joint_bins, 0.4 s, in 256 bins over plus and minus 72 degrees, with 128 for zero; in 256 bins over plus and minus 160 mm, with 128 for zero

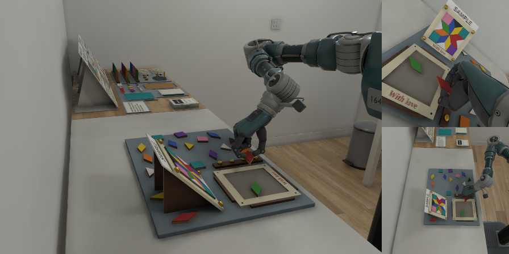R joints 73 68 -95 143 33 -73 84, 394 -143 878, 0 5 -100, 100 3 0, 12, tips 17 28 107, 18 65 108, 6 45 65, -10 42 57, -22 41 52. Torso joints 662. Base. Camera 812 570 1287, -30 -88 -37, -95 31 2

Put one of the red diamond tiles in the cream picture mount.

123 120 122 125 116 129 141 0 128 128 128 128 128 128 128 128 128 128 128 128 128 128 128 127 128 128 128
